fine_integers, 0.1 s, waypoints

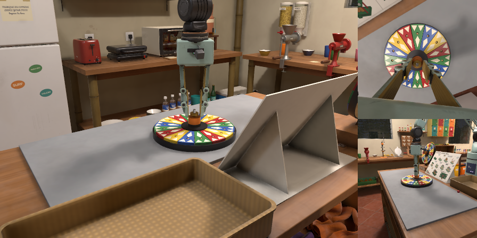R 783 -33 108, 0 0 -100, 56 83 0, 40. Base. Camera 6 592 431, 76 -55 -34, -59 -81 -1
78280,-3332,10780,-9214,-30018,53,3979,0,0,0

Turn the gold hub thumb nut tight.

78206,-3349,10797,-9330,-29985,47,1401,-1,-28,-3
